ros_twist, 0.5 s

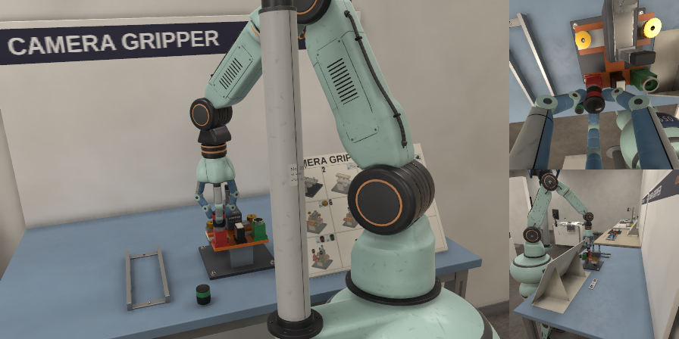R 334 244 159, -1 0 -100, -62 -78 1, 26, tips 0 -21 146, 18 11 147, -19 10 147. Base. Camera -625 420 574, 92 -26 -30, -29 -96 -4

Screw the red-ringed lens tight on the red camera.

twist: {linear: {x: 0.000, y: -0.001, z: -0.001}, angular: {x: 0.00, y: 0.00, z: 1.49}}
gripper: {position: 0.034}
thumb: {thumb_x: 0.000, thumb_y: -0.008, thumb_z: 0.000}
index: {index_x: 0.009, index_y: 0.005, index_z: 0.001}
middle: {middle_x: -0.009, middle_y: 0.005, middle_z: 0.001}
cmd_vel: {linear: {x: 0.000, y: 0.000}, angular: {z: 0.000}}
